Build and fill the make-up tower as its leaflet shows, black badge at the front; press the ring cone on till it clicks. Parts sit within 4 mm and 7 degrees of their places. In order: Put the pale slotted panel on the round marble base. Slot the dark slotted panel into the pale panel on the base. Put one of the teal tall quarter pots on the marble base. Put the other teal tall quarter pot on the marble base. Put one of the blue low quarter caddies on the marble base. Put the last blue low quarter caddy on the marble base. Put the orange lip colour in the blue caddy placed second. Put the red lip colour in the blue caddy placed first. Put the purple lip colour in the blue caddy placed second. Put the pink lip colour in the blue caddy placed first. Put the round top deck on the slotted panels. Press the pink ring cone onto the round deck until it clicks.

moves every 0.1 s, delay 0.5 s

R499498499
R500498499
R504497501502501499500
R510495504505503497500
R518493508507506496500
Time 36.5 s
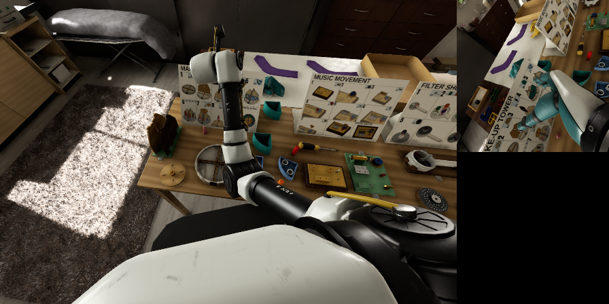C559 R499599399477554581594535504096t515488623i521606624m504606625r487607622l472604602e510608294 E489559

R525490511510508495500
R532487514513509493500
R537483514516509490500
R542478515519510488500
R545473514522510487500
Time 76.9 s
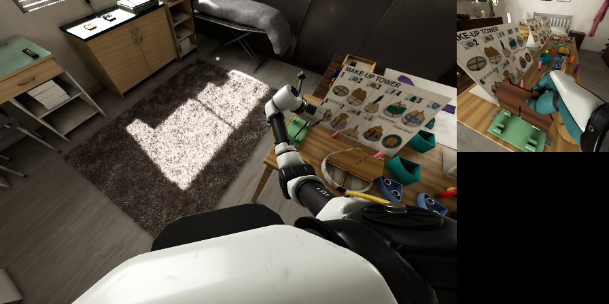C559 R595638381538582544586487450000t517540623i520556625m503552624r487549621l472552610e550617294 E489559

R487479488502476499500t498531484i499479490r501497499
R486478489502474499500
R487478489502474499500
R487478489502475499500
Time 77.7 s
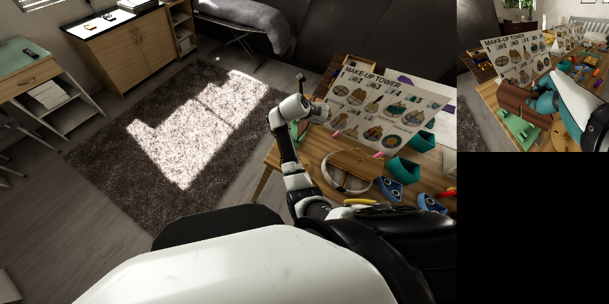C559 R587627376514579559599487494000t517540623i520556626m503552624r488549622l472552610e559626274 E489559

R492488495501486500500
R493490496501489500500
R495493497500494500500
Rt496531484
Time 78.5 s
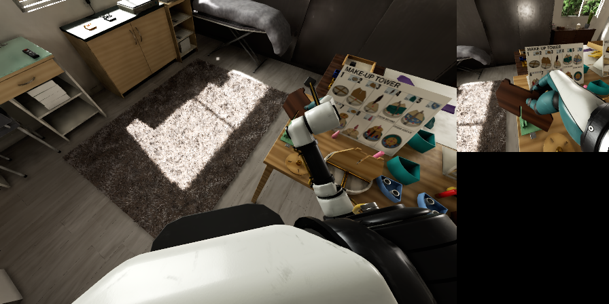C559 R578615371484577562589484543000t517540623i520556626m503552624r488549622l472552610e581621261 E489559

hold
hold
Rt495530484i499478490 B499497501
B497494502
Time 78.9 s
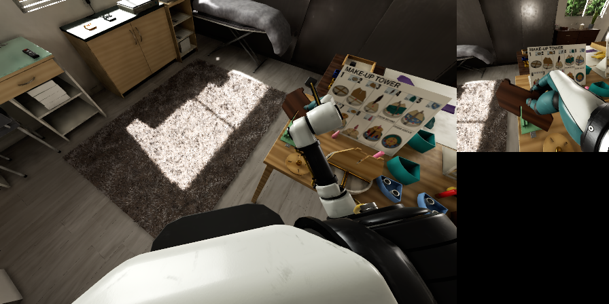C559 R578615370483577562588484544000t516540624i520556626m503552624r488549622l472552610e581621261 E489559

B495491503
R501499499i498480490m502492495 B493488504
B492484505
B490482506
Ri497483493r501494497 B489479507
B487477508
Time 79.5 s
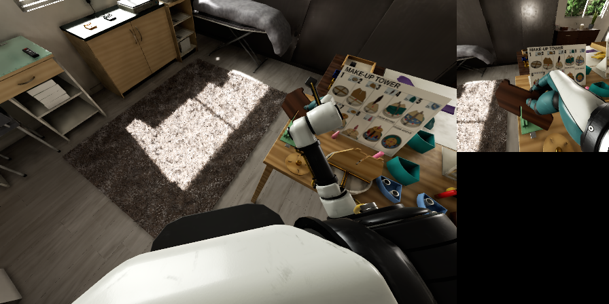C559 R579615370484577561588484544000t516539624i521555626m503552625r488550622l472552610e583621260 E489559

Ri495486493m499492496 B486474509
Rt496533483i493489494m499493496l501498499 B485471510
B484469510
Rt500532484i498482491m501492496 B482467511
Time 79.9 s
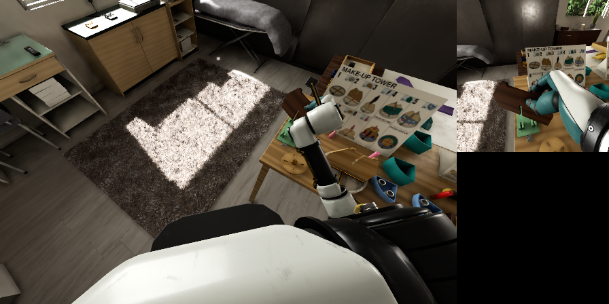C559 R579615370484577561588484544000t516538624i524554625m505553624r488551623l472552610e583621260 E489559

B481465512
Rt500530485i499479491 B481464512
Ri502477489 B480462512
B480461513
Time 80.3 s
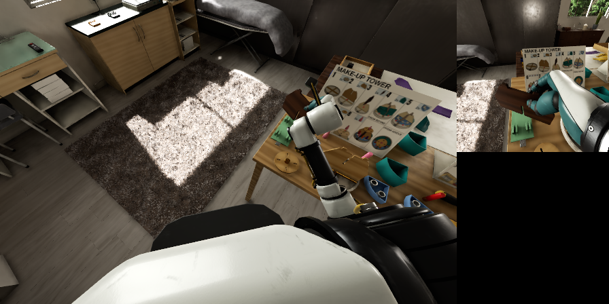C559 R579615370484577562588484544000t512539623i522555625m503553624r488551622l473551609e583621260 E489559

B479460514
Rt503531484i500480490 B478459514
B478459514
B478458514
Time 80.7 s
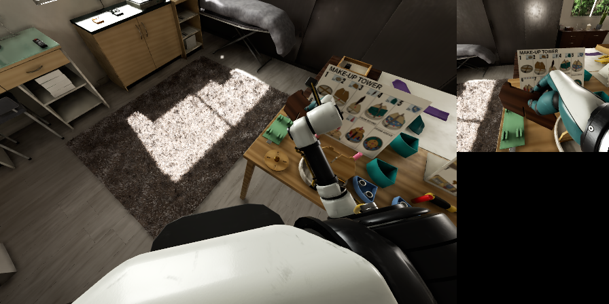C559 R579615370484577562588484544000t511539623i518555625m504553624r488551622l473550609e581621261 E489559

Ri499481491l499500500 B478459514
B479459513
B479459513
Rt504531485i500480491 B479460513
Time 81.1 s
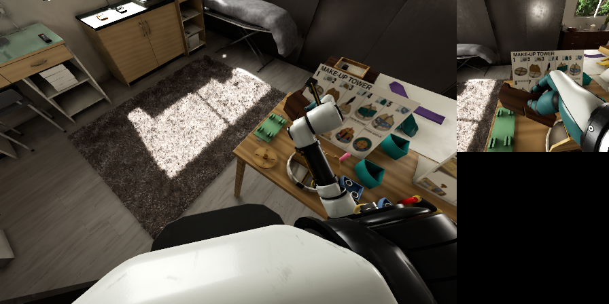C559 R578615370484577562588484544000t512539624i521554625m504553624r488551622l473550609e581621261 E489559

B479461514
B480462513
B481464512
B482465512
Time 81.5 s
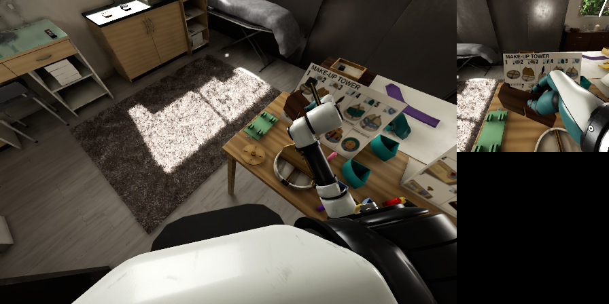C559 R578615370484577562588484544000t512539624i519555625m504553624r488551622l472550609e583621261 E489559

B483467511
B484469510
Rt505531484 B485472509
B486474509
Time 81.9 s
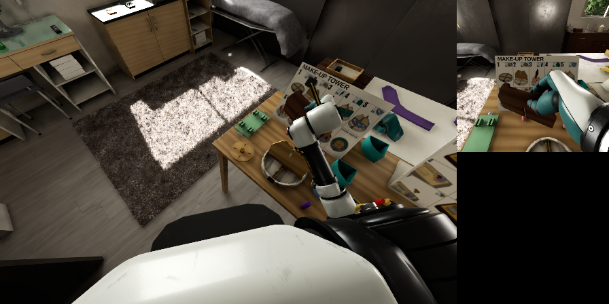C559 R578615370484577562588484544000t512539624i520555625m504553624r488551622l472550609e582621261 E489559

B487476508
B488479507
B490482506
B492485505
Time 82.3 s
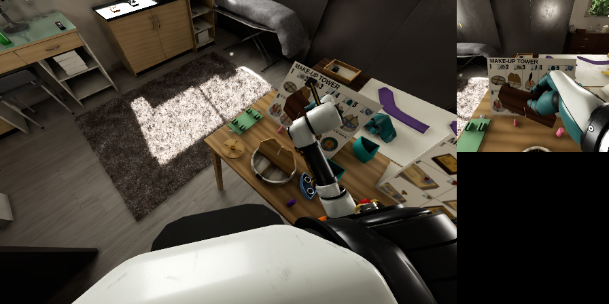C559 R578615370483577562588484544000t512539624i520555625m504553624r488551622l472550609e580621261 E489559

B494488504
Rt506531485m501492496 B495491503
B497494502
hold
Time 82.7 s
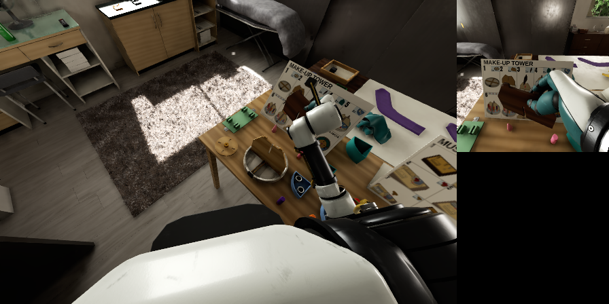C559 R578615370483577562588484544000t513539624i520555625m504553624r488551622l472550609e580621261 E489559

hold
hold
R495495504500493499500
R493491507501486499500
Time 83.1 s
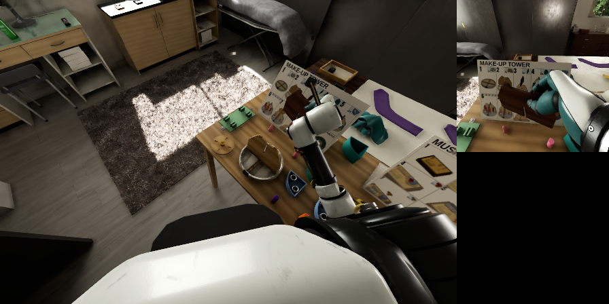C559 R578615370483577562588484544000t513539624i520555625m504553624r488550622l472550609e580621261 E489559

R490487509501480499500
R487485511501476499500
R484483513501473499500
R483482514501471498500
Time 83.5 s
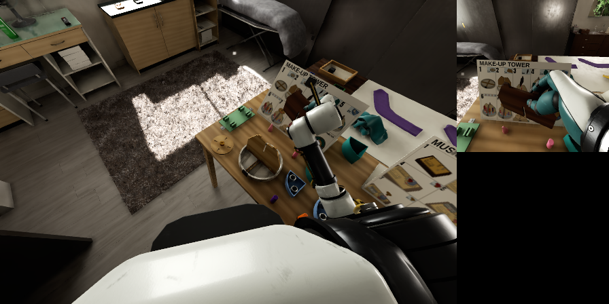C559 R578615371482577561587484547000t513539624i520555625m505553624r488550622l472550609e583620261 E489559

R483482514501470498500
R483483514502470499500t507531485r500495497
R483484510502471499500
R483487505502471499500
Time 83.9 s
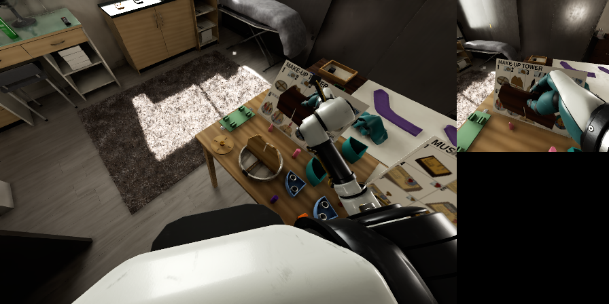C559 R573610375467577555570482569000t513539624i520555625m505553624r488550622l472550609e598608261 E489559

R483490498502471499500r501497499l501500500
R483493491502471499500
R483496484502471500500
R483500479502471500500
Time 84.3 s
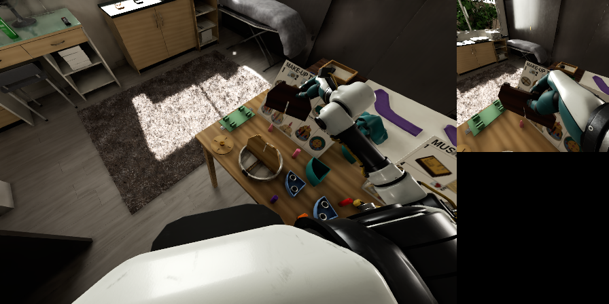C559 R566604380449577538536479591000t514539624i520555626m505553624r487550621l472550609e609594266 E489559

R483502474502471500500
R483503471502472500500
R485503472502475500500
R486503474502477501500
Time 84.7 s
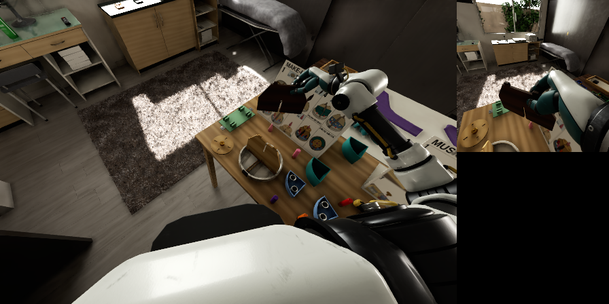C559 R559601377439578516496477597000t514539624i520555626m505553624r487550622l473550609e613584270 E489559

R487503476501479501500
R488503479501481500500
R488503481501483500500
R489502482501484500500
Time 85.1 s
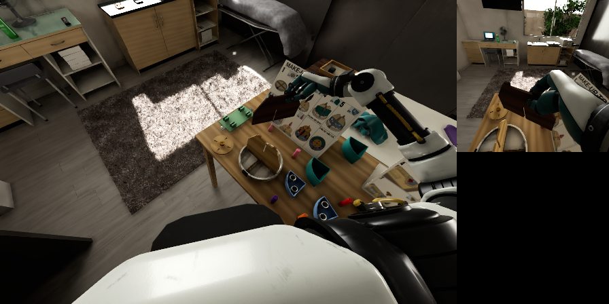C559 R552603364438578491455474586000t514539624i520555626m505553624r487550622l473550609e614581271 E489559

R491502484501486500500
R492501487501489500500
R495500491500493500500
hold
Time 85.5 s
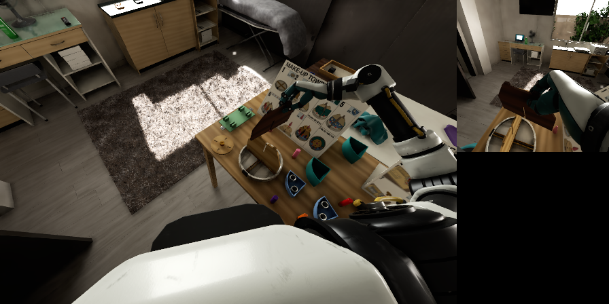C559 R547605355442578476434472569000t514539624i520555626m505553624r487550622l473550609e610586274 E489559

hold
hold
hold
R498499499499501500500
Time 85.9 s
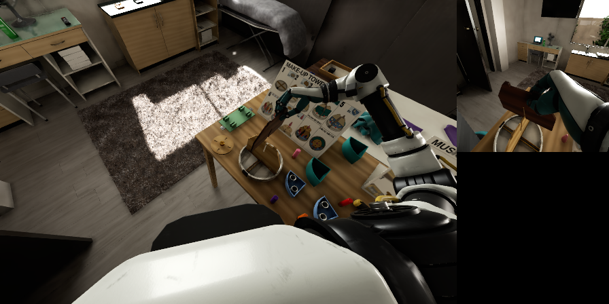C559 R544607349446578468423471558000t514539624i520555626m505553624r487550622l473550609e608590276 E489559

R498499499498502499500
R499498499497502499500
R499498500497502499500
R499499500497502499500
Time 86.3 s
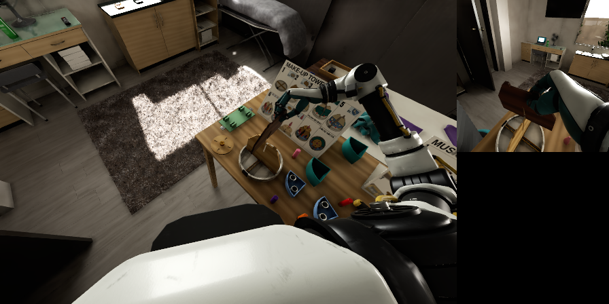C559 R544607349446578467423471557000t514539624i520555626m505553624r487550622l473550609e607590276 E489559

R499499499497502499500
R499498499497501499500
R499498499498501499500
R499498500498502499500
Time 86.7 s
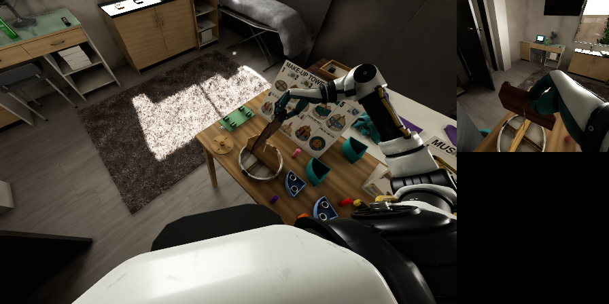C559 R544607349446577466425474560000t514539624i520555626m505553624r487550622l473550609e607590276 E489559

R499499499497502499500
R499499499497502499500
R499500500498502499500
R499506500
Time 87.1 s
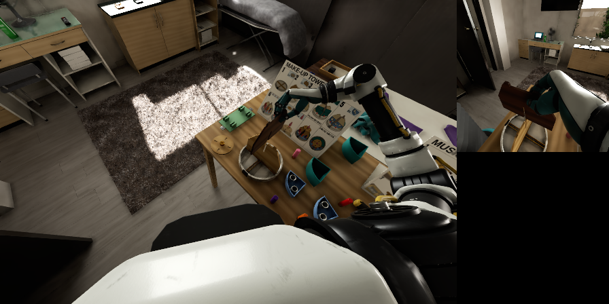C559 R544607349447576464425477563000t514539624i520555626m505553624r487550622l473550609e607590276 E489559

R499513499499501499500t507531485i499479490m500493497
R499517499
R499517499
R499517499i497482491
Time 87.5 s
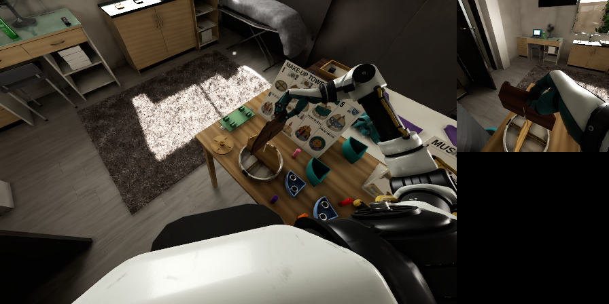C559 R544607349447576463427481565000t514539624i520555626m505553624r487550622l473550609e607590276 E489559

R498517499
R499518499i495485493m500494497
R499518499t501531485i491490496
R499516499i492486495
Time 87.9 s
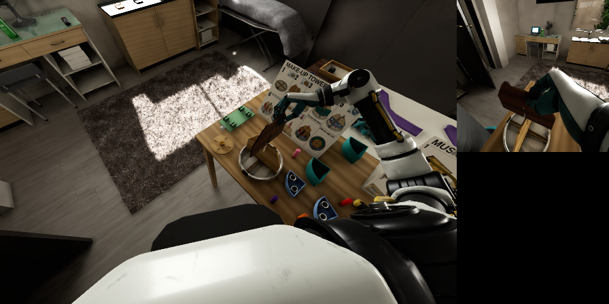C559 R544613349447576462428482567000t516539624i523555626m504553625r487550622l473550609e606594275 E489559

R499511499t501530486i497476490m501493497
R499506499t500529486i497475489
Ri498474488
hold
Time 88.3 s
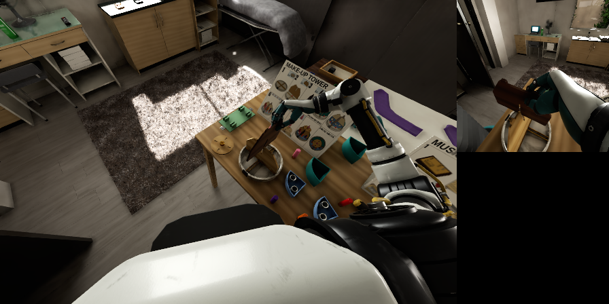C559 R544622349447576462428482567000t519540624i522557626m504552624r488548621l473550609e603598274 E489559

Rt499531484i497478489m500493496
hold
hold
hold
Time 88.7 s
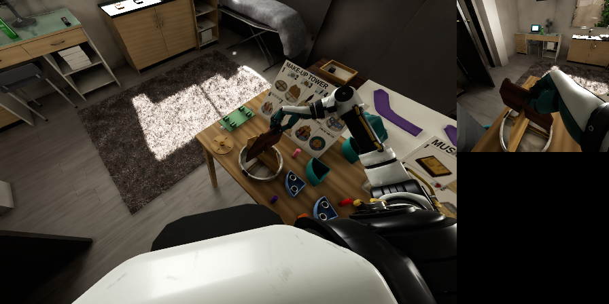C559 R544625349447576462428482567000t519540624i522556626m504552625r488548621l473550609e601600274 E489559

R499499500
R500501500
R501503500t498531484i497477489m501494497
R501504499501500499500
R500504499
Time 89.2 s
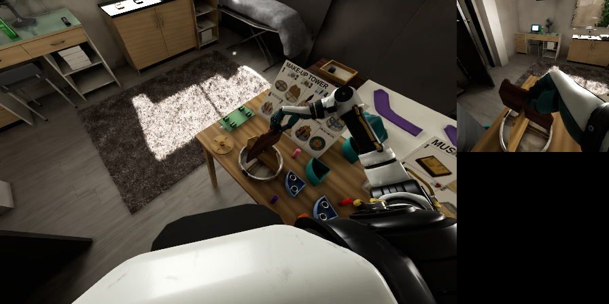C559 R544625349447576462428482567000t518540624i522556626m503552624r488548621l473550609e601600274 E489559

R499503499t497531484i496479490m501493497
R499503499
R499503499
R499503499i495481491r501496498
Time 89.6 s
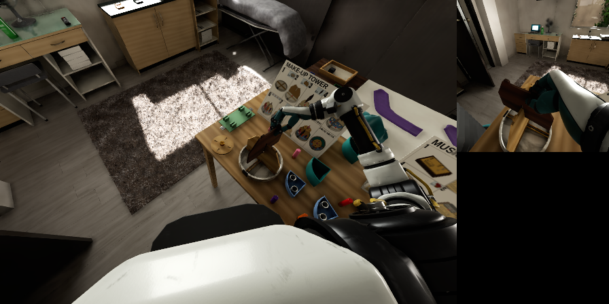C559 R545627349447577463427482566000t518540624i523555626m503552625r487549622l473550609e601600273 E489559

R499503500
R500504499
R500505499t496530485i496479491m501492496
R499506499
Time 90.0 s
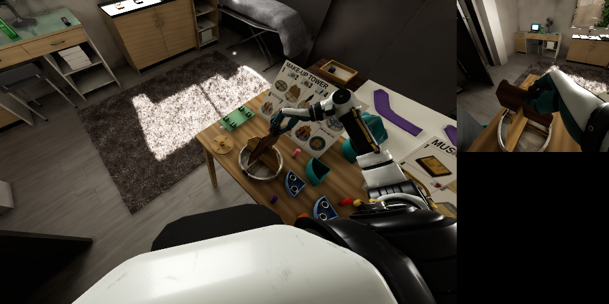C559 R545629349447577463428482567000t518539624i525555626m503552625r487550622l473550609e600601273 E489559

R499498499t495530485i497477489
Ri499475487m502491495
hold
hold
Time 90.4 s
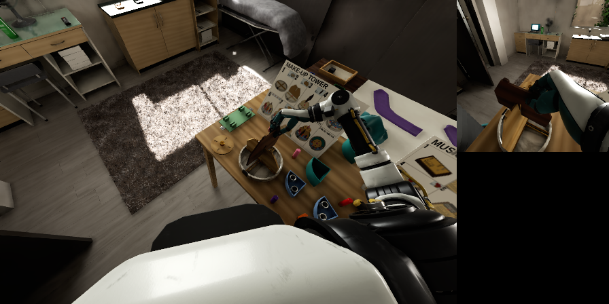C559 R545630349447576463428482566000t518540624i521556626m503553625r487550622l473550609e600602274 E489559

Ri498477489
hold
R499498500500499500500
R499499500
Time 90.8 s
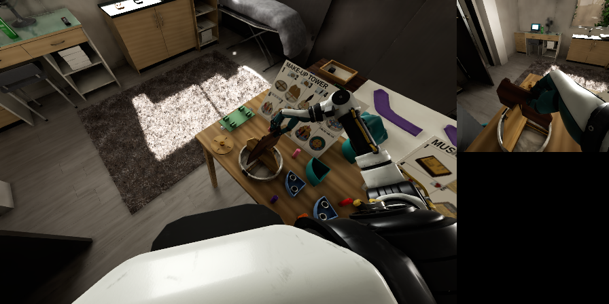C559 R545629349447577463427482567000t517540624i521555626m504553625r488549622l473550609e600602273 E489559

R499499501500499500500
R498500501
Rt495530485
R498500498500502500500
R498499497500503500500
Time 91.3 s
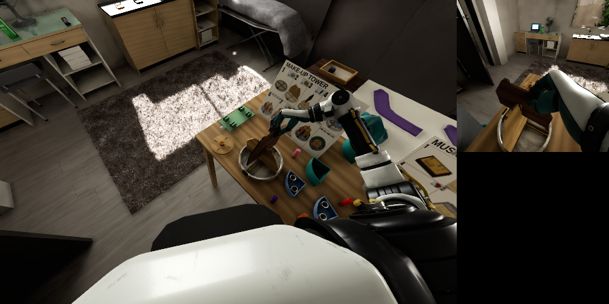C559 R545629349448577463427482566000t517540624i522555626m505553625r488550622l473550609e600602274 E489559

R499499496
R499499497500499500500
R499500499500497500500
R500500500
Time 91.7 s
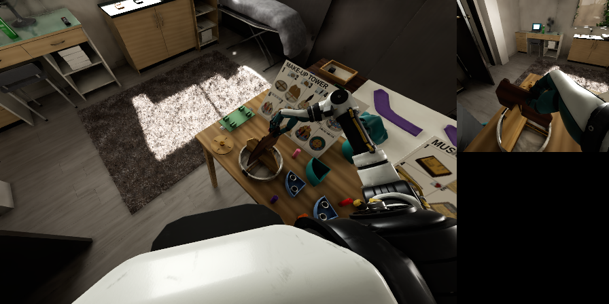C559 R545630350448577463427482566000t517540624i522555626m505553625r488550622l473550609e599603274 E489559

hold
R501499499
R501500499500502500500t494530485
R500499500
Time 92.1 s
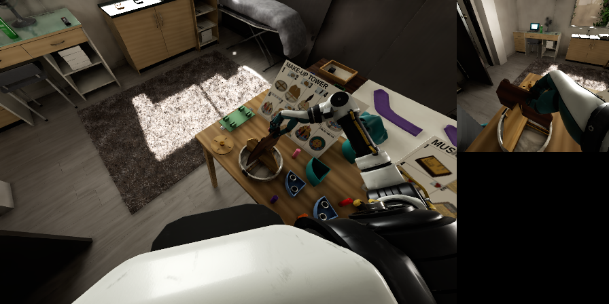C559 R545630349448577463427483566000t517540624i522555626m505553625r488549621l473550609e599602273 E489559

R498499499
R497499499500499500500
hold
hold
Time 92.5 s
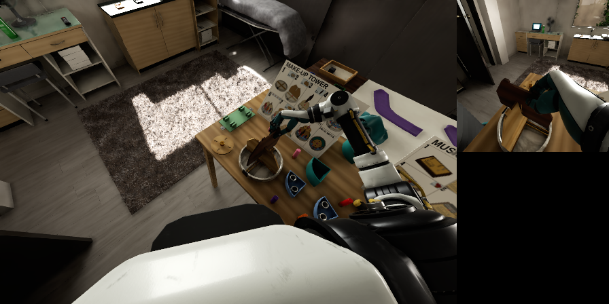C559 R546631349448577463427482566000t517540624i522555626m505553625r488549621l473550609e600602273 E489559

hold
hold
hold
hold
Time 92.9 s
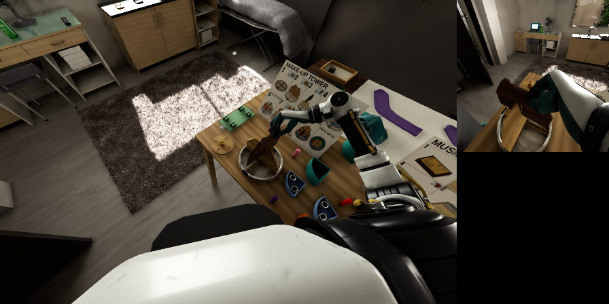C559 R545631349448577463427483566000t517540624i522555626m505553625r488549622l473550609e599603273 E489559

hold
R499498500
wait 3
R498498499
R498498499501500499500t493531484m500491495r500497499
hold
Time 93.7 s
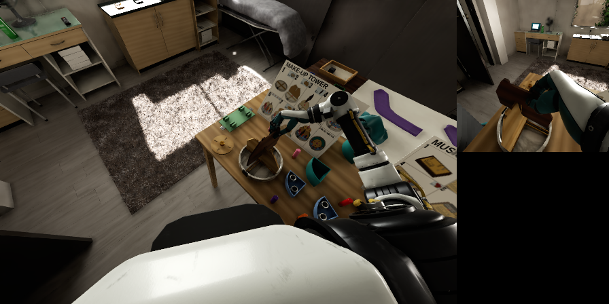C559 R545631349448577463427483566000t517540624i522555626m505553625r488549622l473550609e599603273 E489559

hold
hold
hold
hold
hold
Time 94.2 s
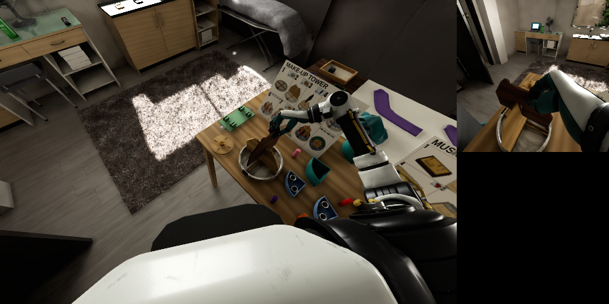C559 R545631349449578464427483566000t517540624i522555626m504553625r487550622l473550609e599603273 E489559

hold
hold
R499497499500499499500
hold
R498498500
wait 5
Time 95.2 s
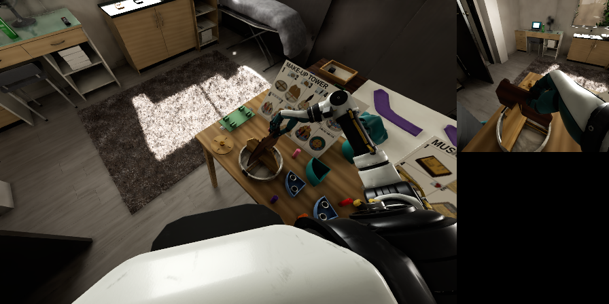C559 R545631349450578463426483565000t516540624i522555626m504553625r487550622l473550609e599603274 E489559

R499497499501500499500
hold
hold
hold
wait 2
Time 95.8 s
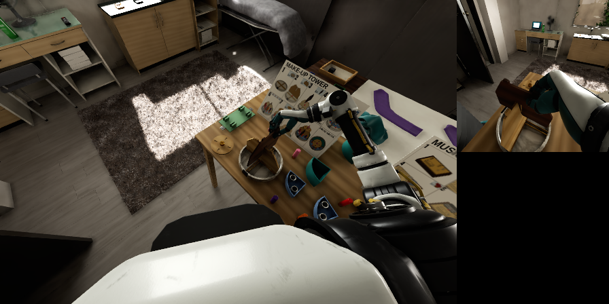C559 R545630349450579464426483565000t516540624i522555626m504553625r487550622l473550609e599603274 E489559

hold
hold
hold
R498498500
R498498500501500499500
Rt493531484r501495498
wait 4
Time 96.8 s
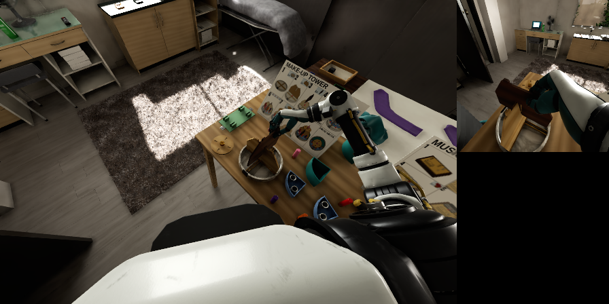C559 R545630349450579464426483565000t516540624i522555626m504553625r487550622l473550609e599603274 E489559

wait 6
R499498499500500499500
hold
hold
R499498500
hold
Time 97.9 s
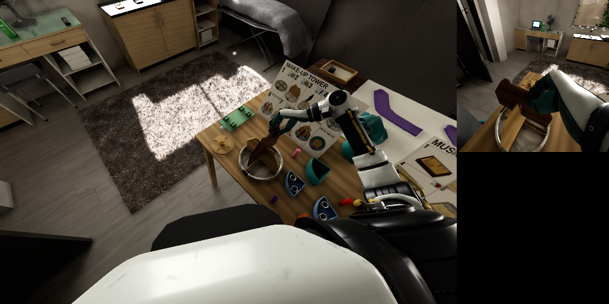C559 R545630349451580464426484565000t516540624i522555626m504553625r487550622l473550609e599603273 E489559

hold
R498498499501499500500
hold
R499497499500500499500
